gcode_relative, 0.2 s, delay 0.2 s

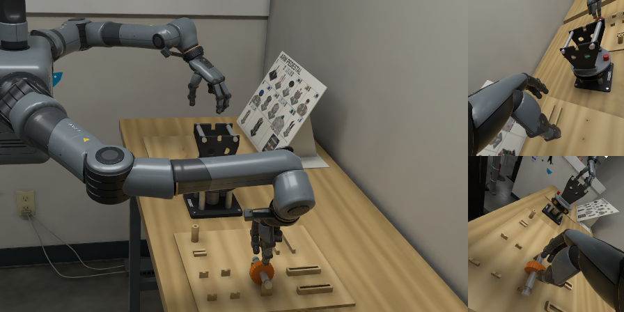R 571 -415 948, 0 1 -100, -1 100 1, 26, tips 16 25 124, 25 68 125, 6 68 124, -13 40 67. L 557 206 1074, -1 0 -100, -78 63 1, 75, tips 17 -1 123, 28 -92 125, 6 -92 124, -13 -40 67. Base. Camera 171 -1664 1723, 23 89 -39, 97 -22 6

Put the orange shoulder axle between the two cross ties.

T1 G91 G1 X0.1 Y-0.2 Z-6.9 A-0.1 B-0.1 C0.1 S10.2
T1 M100 (thumb) 0.0 1.3 0.4
T1 M100 (index) 0.6 -2.8 0.4
T1 M100 (middle) 0.0 -4.6 0.0
T2 G91 G1 X0.0 Y0.0 Z0.0 A0.0 B0.0 C0.0 S75.8
